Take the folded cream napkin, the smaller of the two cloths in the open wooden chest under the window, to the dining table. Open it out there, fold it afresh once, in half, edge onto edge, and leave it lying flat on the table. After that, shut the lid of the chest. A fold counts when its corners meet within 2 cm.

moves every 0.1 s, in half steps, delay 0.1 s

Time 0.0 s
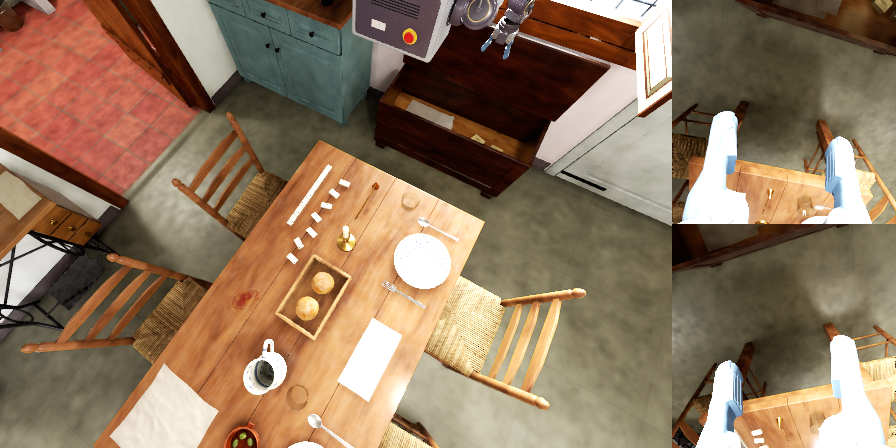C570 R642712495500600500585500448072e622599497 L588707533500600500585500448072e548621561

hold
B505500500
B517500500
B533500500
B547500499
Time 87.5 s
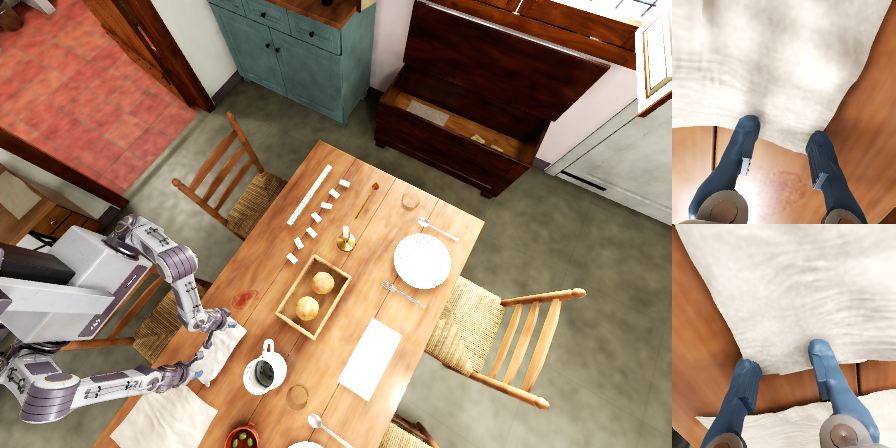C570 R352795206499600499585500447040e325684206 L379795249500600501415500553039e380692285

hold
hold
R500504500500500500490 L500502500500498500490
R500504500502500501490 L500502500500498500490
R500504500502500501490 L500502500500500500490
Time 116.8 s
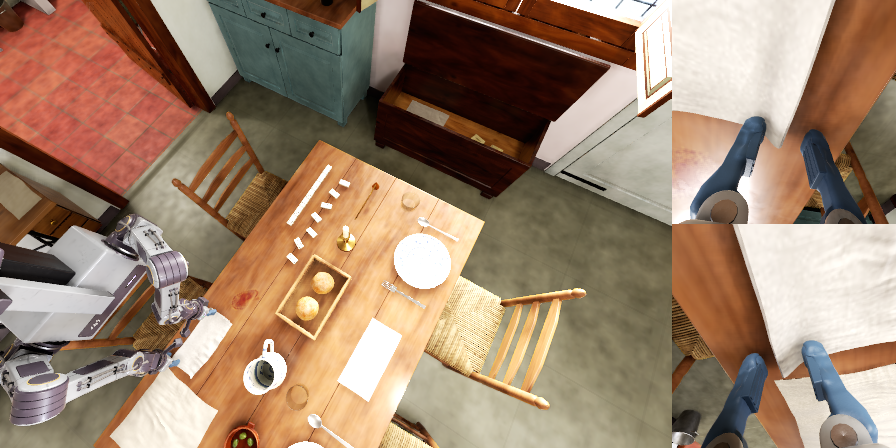C570 R329794214496600492585500447030e323680206 L358794261505600507415500553030e376689281

R464488523 L464488523e497496498
R467474518500500500511 L471474523500500500511
R478452506 L485452519
R492434491502500501514 L505434512500500500512
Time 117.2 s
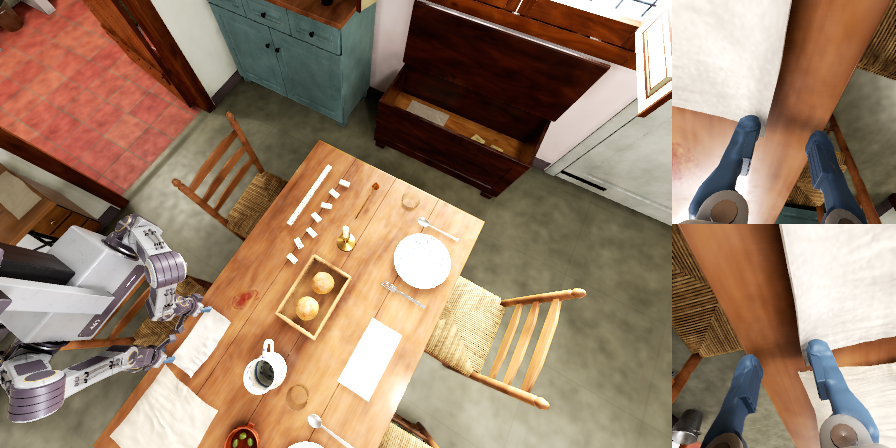C570 R324791218496600492585499447040e323678208 L353791264505600507415501553041e375688280

R508416470 L529416505
R523406451502500501515e412426468 L554406499502500501515
R536398438e404430466 L573398493
R543394428500500500514 L586394491502500501515
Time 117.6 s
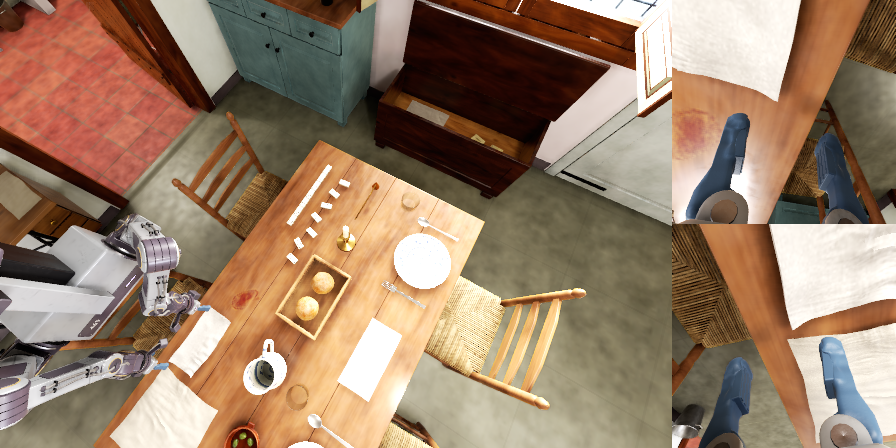C570 R325779213496600493585500447059e313668205 L357779265505600507415501553058e374678288

R547396426 L588396491
R544402426499500502508 L586400491500500500507
R538418439 L571418492
R529438454 L552438493
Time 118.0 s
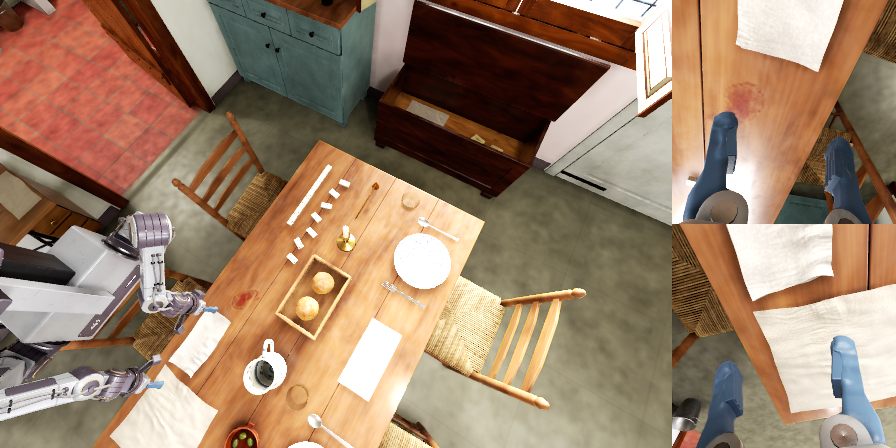C570 R332763202496600493585500447072e299659202 L370763264505600507415500553072e372669302

R518464473500500500500 L533464496
R508482486
R503494495
hold
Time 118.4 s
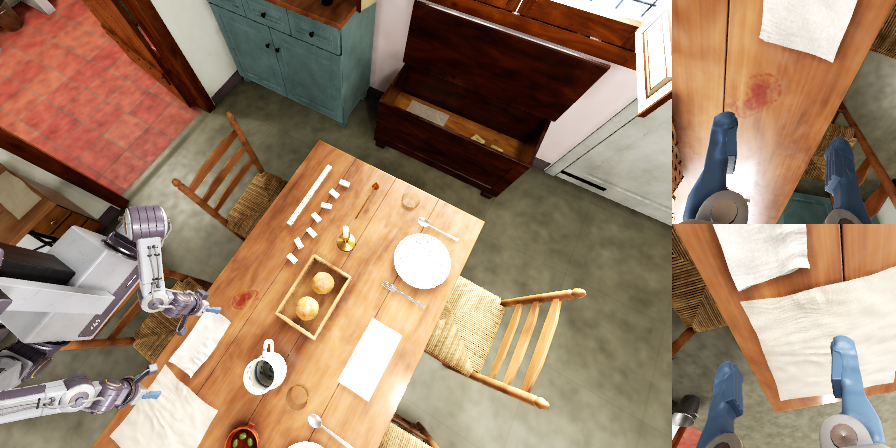C570 R335757198495600493585500448072e295657202 L375757263505600507415500553072e371666306

hold
hold
B500503500
B500507500
B500513500
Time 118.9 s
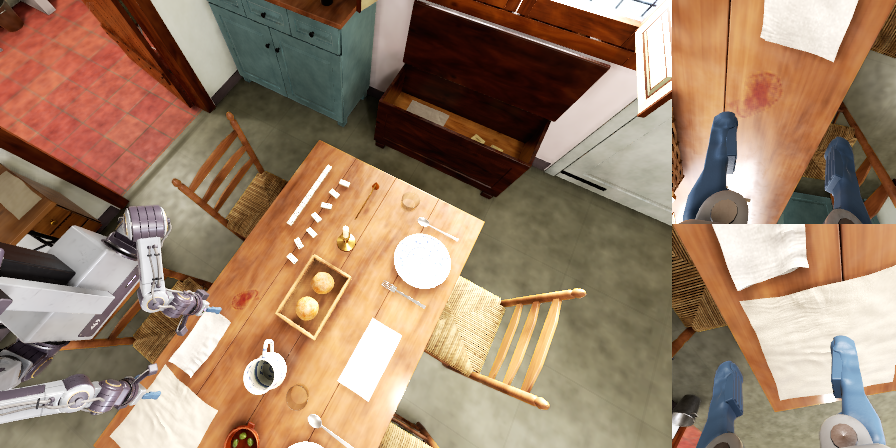C570 R335757198495600493585500448072e295657202 L376757263505600507415500553072e371666306

B500518500
B500523500
B500528500
B500534500
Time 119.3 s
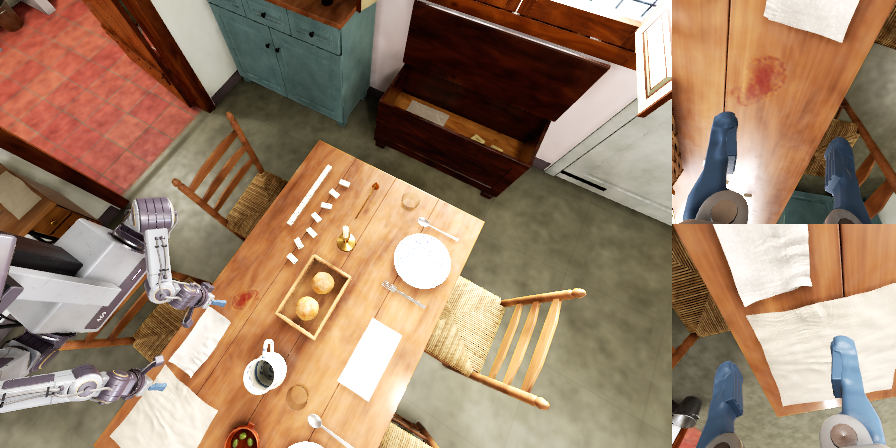C570 R338757204496600493585500448072e298657207 L379757269505600507415500553072e374666312

B500539500
B500543499
B500548499
B500552500
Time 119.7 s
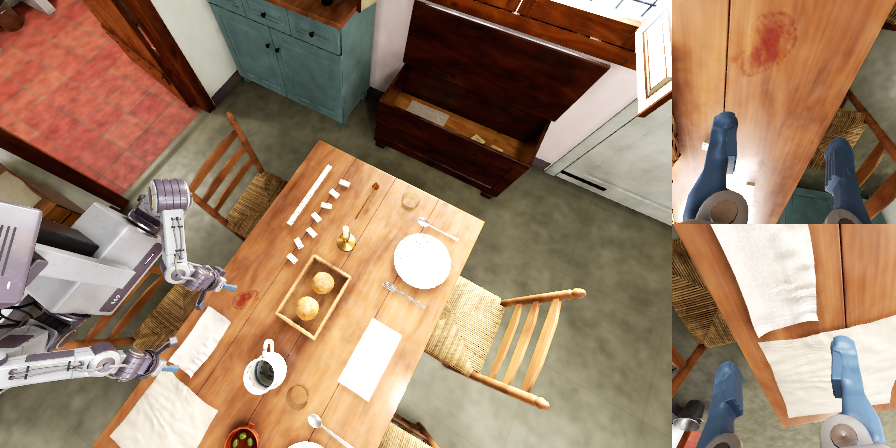C570 R348757219496600493585500447072e306657221 L388757284505600507415500553072e382666325

B500556500
B500559500
B500563499
B500566499
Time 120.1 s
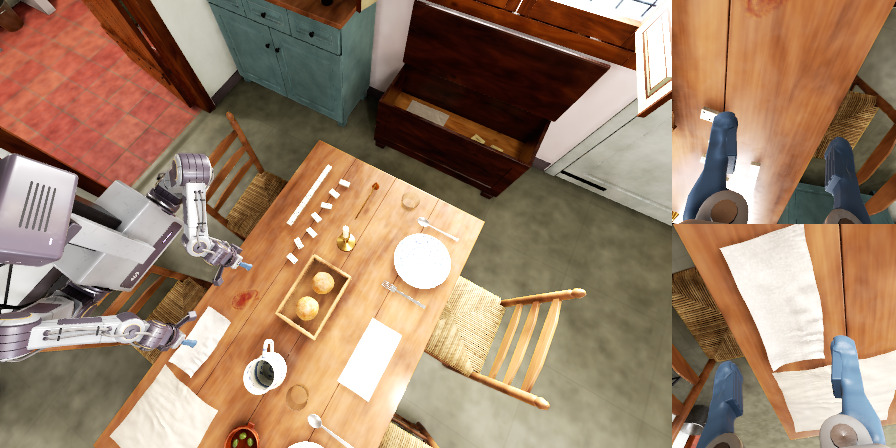C570 R360757238496600493585500447072e318657240 L400757304505600507415500553072e394666344

B500569500
B500572500
B500574500
B500576499
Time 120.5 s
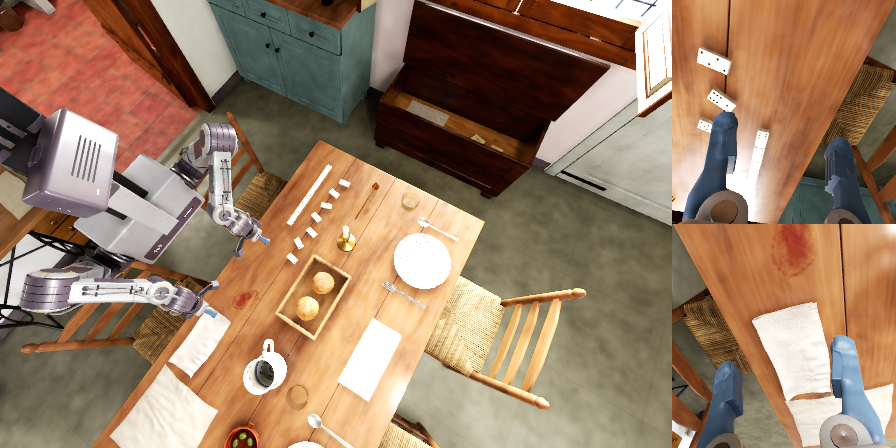C570 R374757263496600493585500447072e332657264 L415757328505600507415500553072e408666368

B500577499
B500578499
B500579500
B500580500
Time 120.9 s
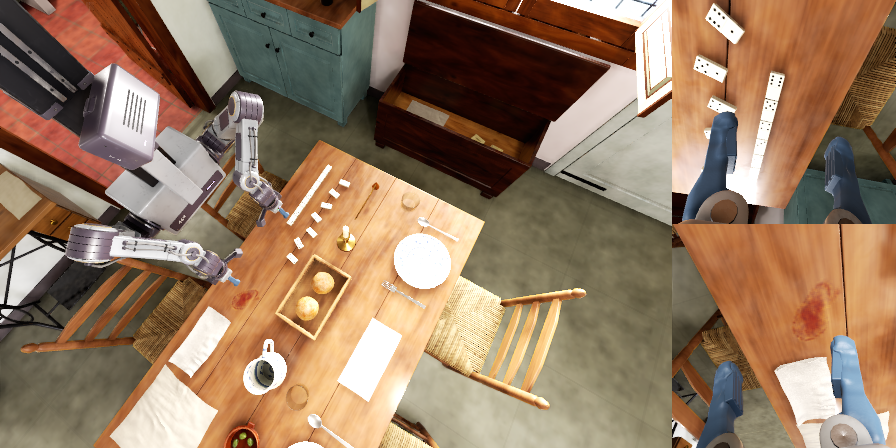C570 R391757290496600493585500447072e349657291 L432757355505600507415500553072e425666395

B500580500
B500579499
B500578499
B500577499
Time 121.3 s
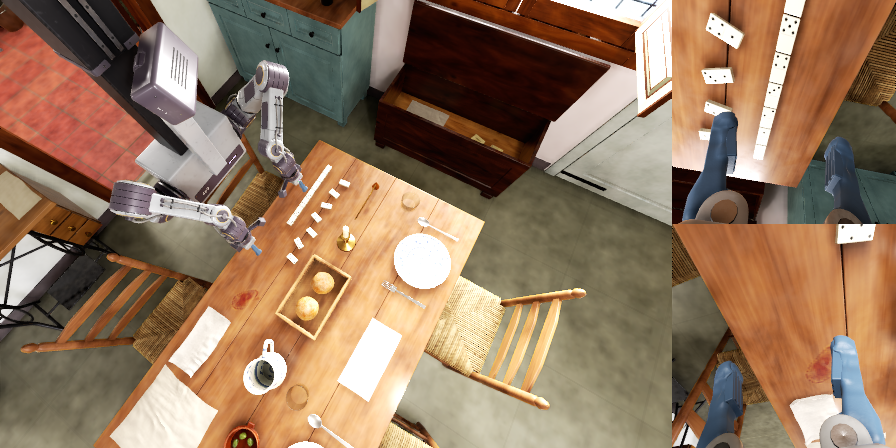C570 R406757315496600493585500447072e366657318 L447757379505600507415500553072e442666423

B500576500
B500574500
B500572500
B500569500
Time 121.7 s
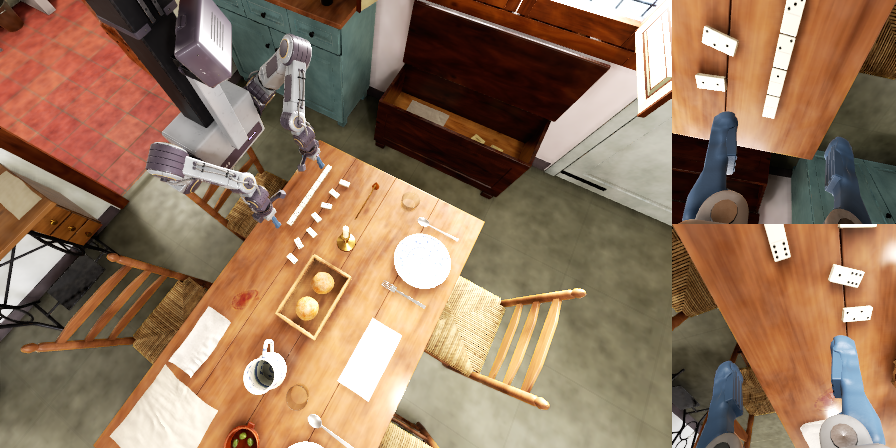C570 R424757344496600493585500447072e382657345 L465757409505600507416500553072e459666449

B500566499
B500563499
B500560500
B500556500
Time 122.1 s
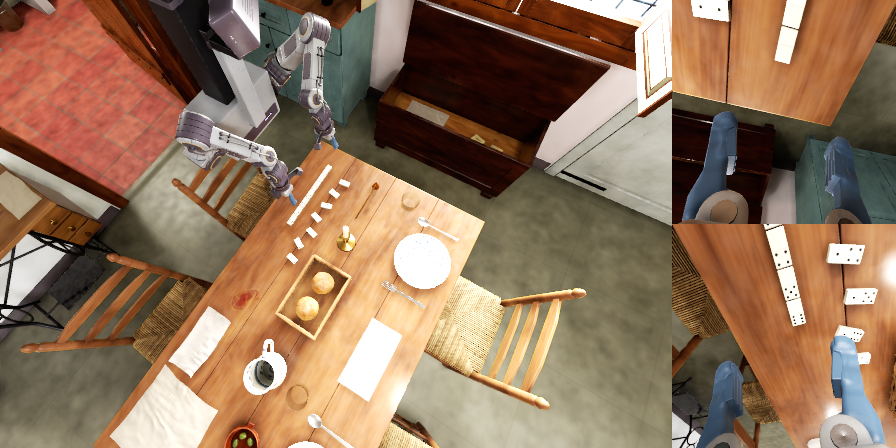C570 R438757367495600493585500447072e396657368 L479757432505600507416500554072e473666472

B500552500
B500547499
B500543500
B500539500
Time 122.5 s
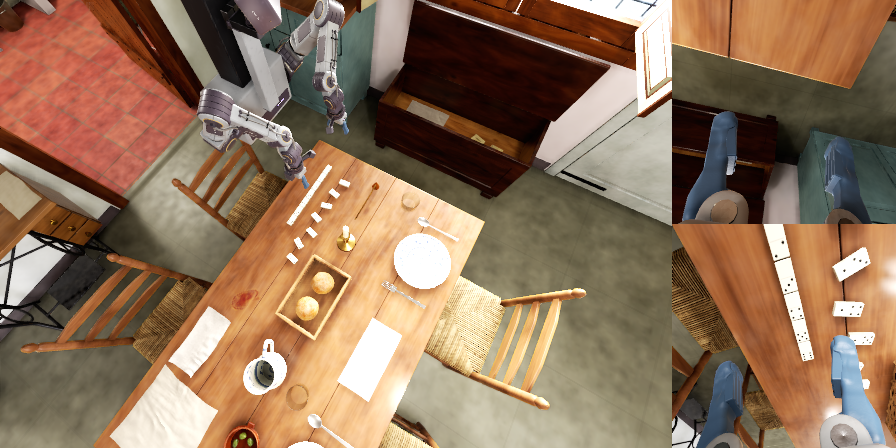C570 R448757383496600493585500447072e408657387 L489757448505600507416500554072e485666491

B500534500
B500529500
B500523500
B500518500
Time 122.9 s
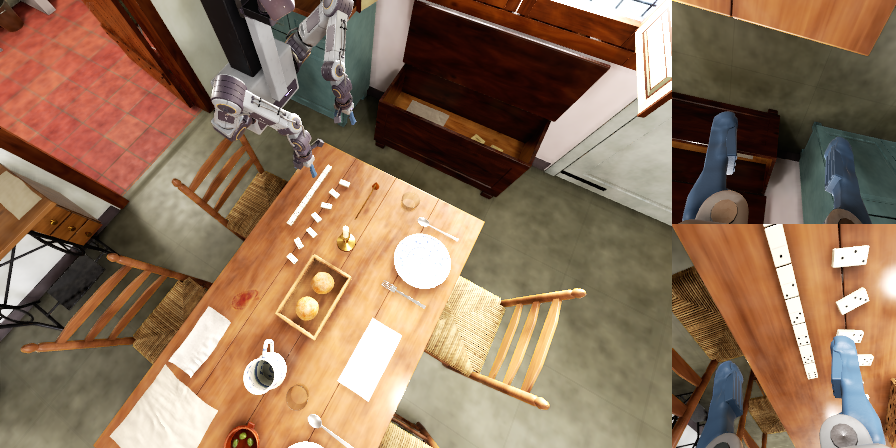C570 R456757396495600493585500447072e415657399 L497757461505600507416500554072e492666503

B500513500
B500508500
B502503501
B506502508
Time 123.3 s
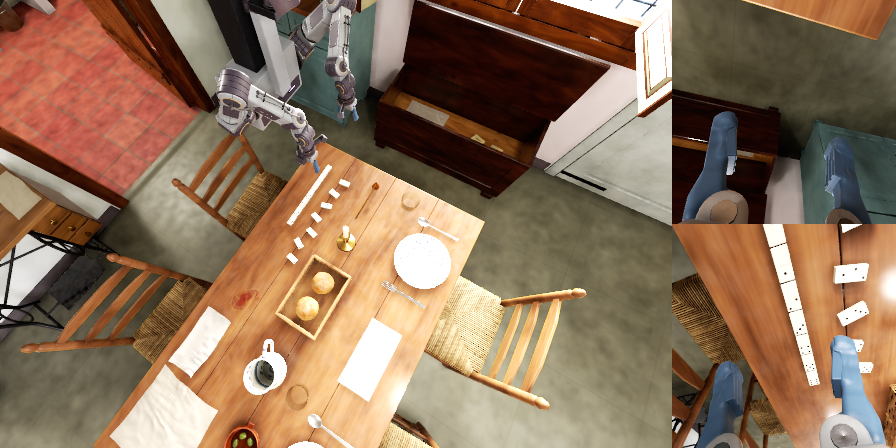C570 R459757400495600493585500447072e419657404 L500757465505600507416500554072e495666508

B514505519
B523510532
B532514543
B539518554
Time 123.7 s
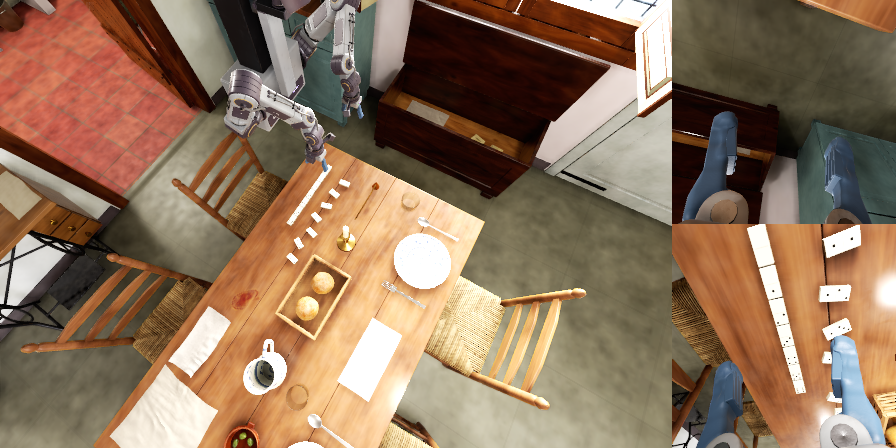C570 R470757402496600493588500452072e427657403 L507757469504600508412500548072e499666511

B546521563
B551523570
B555525576
B557527580
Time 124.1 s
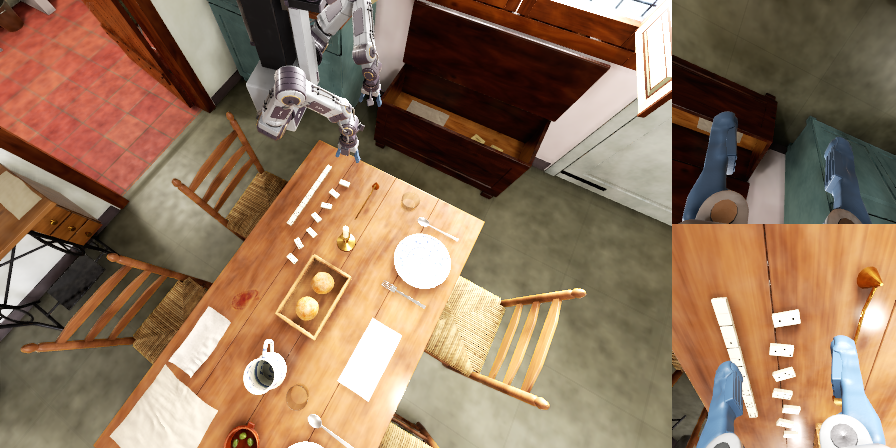C570 R499757409497600492594500466072e459657405 L525757482503600508406500534072e512666523

B559528583
B559528583
B559528582
B556527578
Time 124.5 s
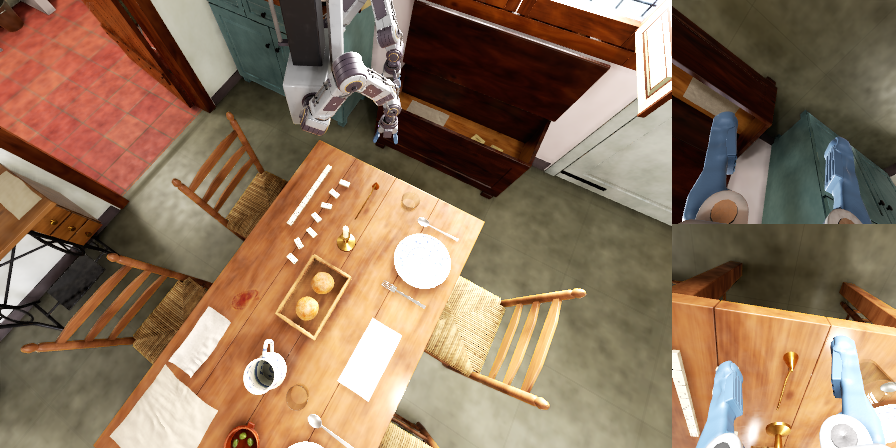C570 R539757429499600492599500489072e501657415 L548757505501600509401500511072e525666542

B553525574
B548522567
B543519559
B536516550
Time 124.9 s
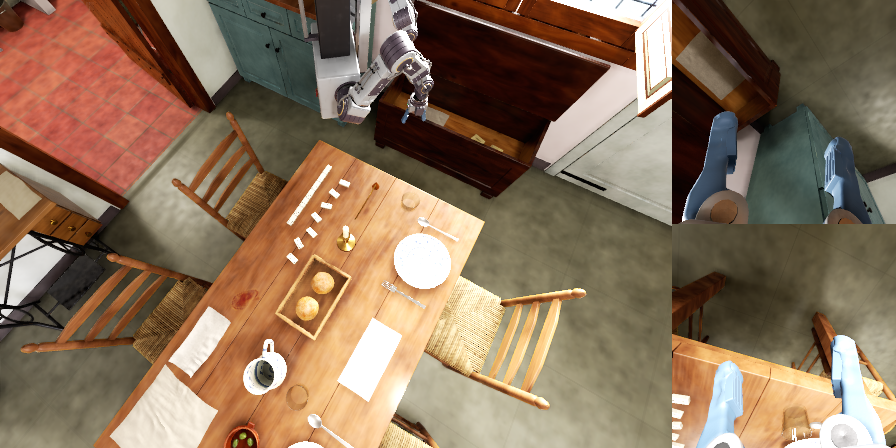C570 R574757458501600492599500513072e537657433 L564757534499600509401500488072e533666563

B528512540
B520508528
B511505515
B506501507
